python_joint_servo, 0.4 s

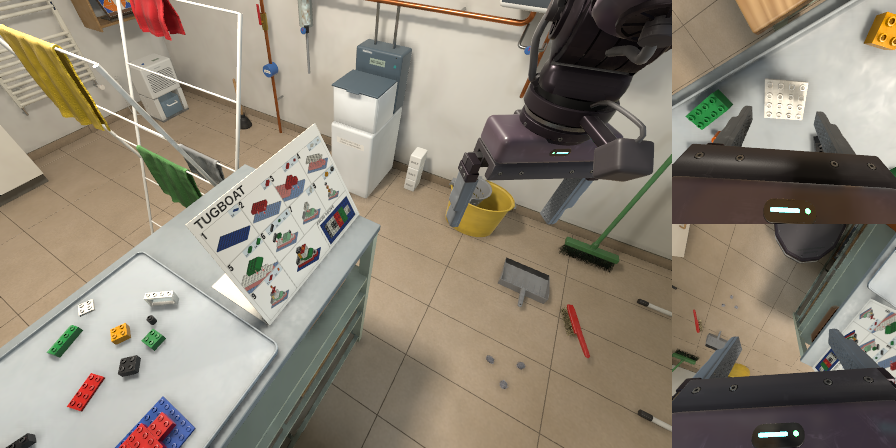R joints -14 141 40 121 -72 49 154, 387 -217 424, 0 0 -100, 0 100 0, 110. L joints 43 117 -102 98 -33 13 8, 115 629 68, 0 0 -100, 92 39 0, 77. Torso joints 853. Base. Camera 131 -1 702, 66 -3 -75, -4 -100 0
right.servo_j([-0.243, 2.465, 0.704, 2.103, -1.252, 0.862, 2.693])
right.gripper.move(0.110)
left.servo_j([0.743, 2.047, -1.777, 1.710, -0.570, 0.225, 0.146])
left.gripper.move(0.077)
torso.move(0.853)
base.move(0.000, 0.000, 0.000)

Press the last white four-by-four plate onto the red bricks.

right.servo_j([-0.244, 2.467, 0.705, 2.102, -1.252, 0.862, 2.694])
left.servo_j([0.745, 2.006, -1.809, 1.679, -0.537, 0.220, 0.155])
